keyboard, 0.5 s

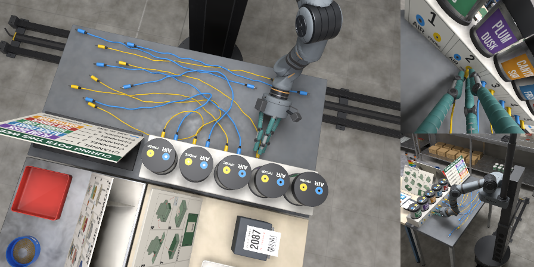R 247 1008 151, -23 51 -83, -11 -86 -49, 15. Base. Camera 1058, 3 98 20, 100 -3 0

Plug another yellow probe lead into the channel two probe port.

> a3 r2 s14 x15
